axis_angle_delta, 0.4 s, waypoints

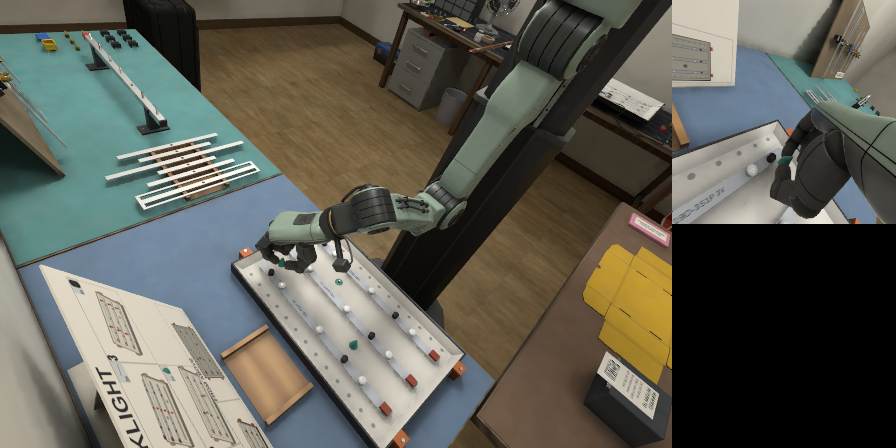R 551 -175 848, 3 -5 -100, 38 -92 6, 2, tips 22 40 129, 24 70 131, 8 52 84, -13 49 74. Base. Camera 917 105 1469, -63 -32 -70, -63 74 23

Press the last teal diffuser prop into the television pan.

position: -6.6 7.0 -0.3; rotation: 0.03 0.09 -1.00 8.4; gripper: 0.0; thumb: 0.0 0.1 -0.1; index: 0.0 -0.2 -0.1; middle: 0.0 0.0 0.0; ring: 0.0 -0.1 0.0
base: 0.0 0.0 0.0
